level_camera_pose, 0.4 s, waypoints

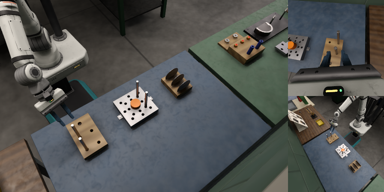R -297 777 375, 45 80 -40, -66 0 -75, 34. Base. Camera 960, 2 84 54, 100 -2 0
R426694344545580460434500425034 B500500500

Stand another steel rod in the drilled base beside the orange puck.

R431704339545580460434500425024
